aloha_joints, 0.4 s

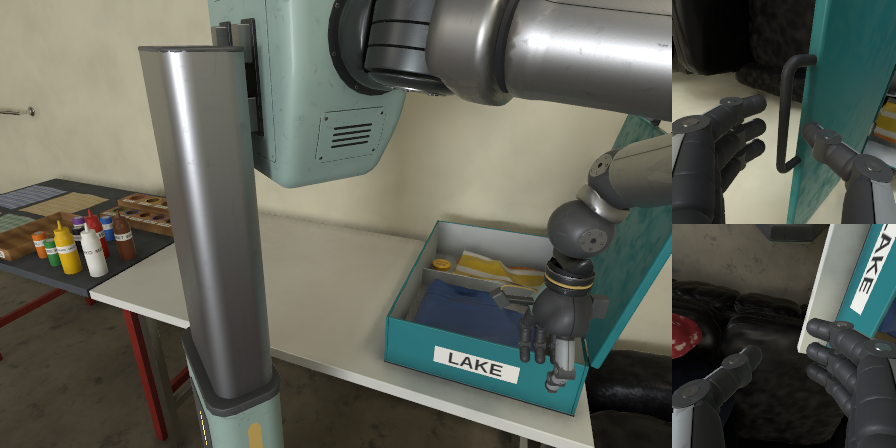R joints 78 74 -116 134 -64 -28 94, 287 -327 187, 0 -1 -100, 64 77 -1, 40, tips 0 -29 145, 23 28 147, 0 28 147, -23 28 146. L joints 106 -13 -92 43 -62 12 98, 689 -229 530, 33 -47 -82, -47 68 -57, 31, tips 0 25 145, 23 -24 147, 0 -24 147, -23 -24 147. Torso joints 919. Base. Camera -236 -579 648, 47 79 -41, 86 -51 -1
[1.842, -0.229, -1.609, 0.743, -1.074, 0.209, 1.702, 0.25, 0.000, 0.025, 0.145, 0.023, -0.024, 0.147, 0.000, -0.024, 0.147, -0.023, -0.024, 0.147, 1.370, 1.295, -2.019, 2.336, -1.121, -0.482, 1.636, 0.31, 0.000, -0.029, 0.145, 0.023, 0.028, 0.147, 0.000, 0.028, 0.147, -0.023, 0.028, 0.146, 0.919, 0.000, 0.000, 0.000]

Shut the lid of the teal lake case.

[1.820, -0.272, -1.635, 0.671, -1.049, 0.223, 1.679, 0.25, 0.000, 0.026, 0.145, 0.023, -0.024, 0.147, 0.000, -0.024, 0.147, -0.023, -0.024, 0.147, 1.369, 1.295, -2.020, 2.337, -1.121, -0.483, 1.636, 0.31, 0.000, -0.029, 0.145, 0.023, 0.028, 0.146, 0.000, 0.027, 0.147, -0.023, 0.027, 0.146, 0.919, 0.000, 0.000, 0.000]
